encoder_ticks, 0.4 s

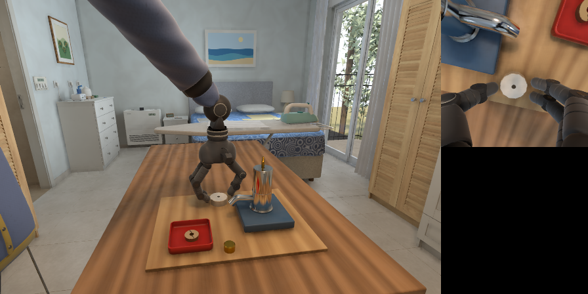R joints 133 -4 -130 96 -43 39 -5, 721 169 857, -1 0 -100, -96 -27 0, 60, tips 0 -42 167, 15 40 169, -15 40 169. Torso joints 449. Base. Camera 699 -468 1197, 5 96 -28, 100 -5 -1
3560,2005,570,3141,1560,2486,1993,60,0,-42,167,15,40,169,-15,40,169,449,0,0,2048

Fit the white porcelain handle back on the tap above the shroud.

3546,2003,568,3143,1563,2469,1995,60,0,-42,167,15,39,169,-15,40,169,449,0,0,2048
